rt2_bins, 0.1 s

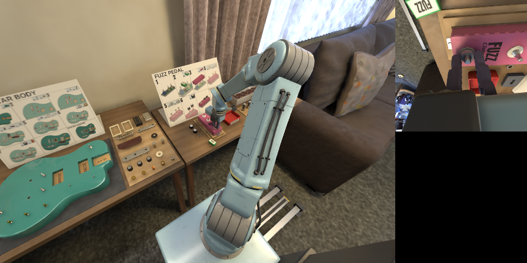R 441 -256 868, -1 0 -100, 99 16 -1, 18. Camera 8 142 1447, 58 -37 -73, -54 -84 0

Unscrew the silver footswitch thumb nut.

0 128 127 128 126 129 136 136
